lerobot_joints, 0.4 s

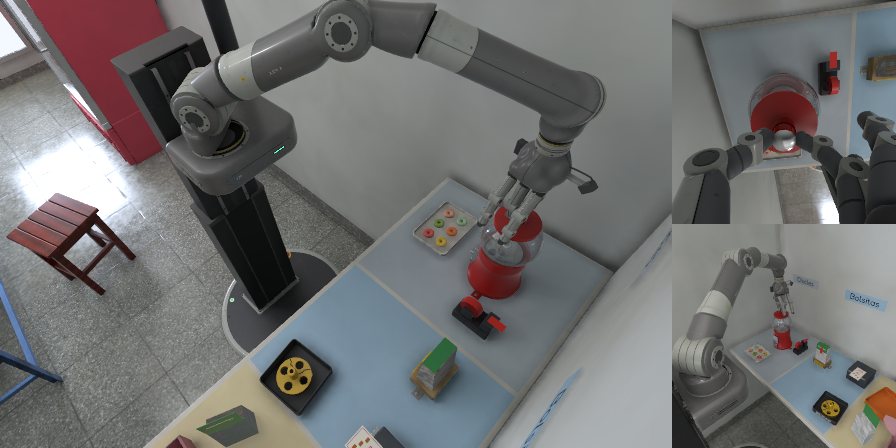R joints -36 57 -13 53 -12 83 101, 694 360 311, 0 0 -100, -18 -98 0, 23, tips 0 -24 175, 30 95 176, 0 22 177, -30 95 176. Torso joints 972. Base. Camera 844 -280 1012, -49 37 -79, 70 71 -10
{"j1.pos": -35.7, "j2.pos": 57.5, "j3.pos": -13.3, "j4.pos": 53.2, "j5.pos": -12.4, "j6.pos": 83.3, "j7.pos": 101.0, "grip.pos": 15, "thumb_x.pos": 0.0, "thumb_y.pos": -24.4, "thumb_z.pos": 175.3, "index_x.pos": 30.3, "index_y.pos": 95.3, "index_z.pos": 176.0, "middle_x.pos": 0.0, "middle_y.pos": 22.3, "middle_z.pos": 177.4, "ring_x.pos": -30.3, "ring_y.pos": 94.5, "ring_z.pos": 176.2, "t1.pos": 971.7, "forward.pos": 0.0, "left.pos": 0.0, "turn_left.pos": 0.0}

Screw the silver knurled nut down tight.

{"j1.pos": -40.2, "j2.pos": 58.8, "j3.pos": -23.7, "j4.pos": 53.0, "j5.pos": -3.7, "j6.pos": 85.2, "j7.pos": 144.5, "grip.pos": 5, "thumb_x.pos": 0.0, "thumb_y.pos": -4.4, "thumb_z.pos": 167.3, "index_x.pos": 30.3, "index_y.pos": 96.3, "index_z.pos": 175.8, "middle_x.pos": 0.0, "middle_y.pos": -7.8, "middle_z.pos": 164.3, "ring_x.pos": -30.3, "ring_y.pos": 94.1, "ring_z.pos": 176.3, "t1.pos": 971.8, "forward.pos": -0.1, "left.pos": 0.0, "turn_left.pos": 0.0}
